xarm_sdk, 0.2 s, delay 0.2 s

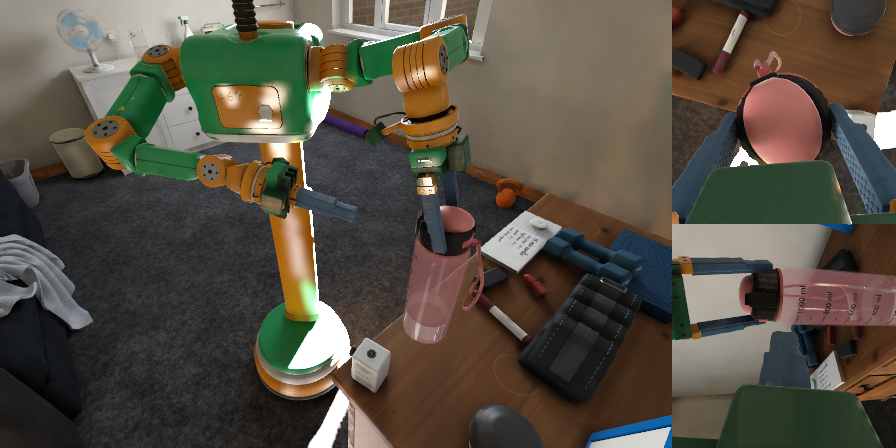R 368 222 266, 18 96 -21, -3 -21 -98, 0. L 400 370 270, 12 28 -95, 91 -41 0, 73. Camera 793 243 585, -78 -8 -63, -8 100 -2
right.set_servo_cartesian([367.7, 222.1, 266.2, -102.4, -0.5, -10.7])
right.set_gripper_position(0)
left.set_servo_cartesian([400.4, 369.7, 269.6, -179.8, -18.0, 65.6])
left.set_gripper_position(771)

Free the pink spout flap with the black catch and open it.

right.set_servo_cartesian([367.7, 221.8, 266.2, -102.5, -0.5, -10.7])
left.set_servo_cartesian([392.8, 330.8, 273.6, -179.9, -17.6, 60.1])
left.set_gripper_position(680)
